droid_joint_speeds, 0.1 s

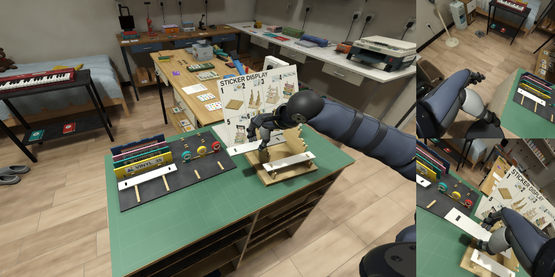R joints 42 73 -35 123 60 -75 42, 494 -330 163, 0 0 -100, 100 2 0, 29, tips 16 24 125, 24 68 125, 7 68 125, -10 42 56, -22 41 51. L joints 72 94 -29 131 100 -95 108, 376 332 361, 24 -58 -77, -59 -72 36, 96, tips 15 12 123, 21 -106 124, 4 -106 125, -13 -107 122, -28 -104 102. Torso joints 704. Base. Head -20 41. Camera 129 -29 573, 71 -25 -66, -34 -94 0

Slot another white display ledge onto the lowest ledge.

[-0.53, 0.95, 0.10, -0.17, 0.54, 1.04, -0.25, 0.85, 0.000, 0.000, 0.000, 0.000, 0.000, 0.000, 0.000, 0.000, 0.000, 0.000, 0.000, 0.000, 0.000, 0.000, 0.000, 0.00, -0.01, 0.01, 0.00, 0.00, -0.01, 0.01, 0.00, 0.000, 0.000, 0.000, 0.000, 0.000, 0.000, 0.000, 0.000, 0.000, 0.000, 0.000, 0.000, 0.000, 0.000, 0.000, 0.000, 0.000, 0.000, 0.00, 0.00, 0.00]
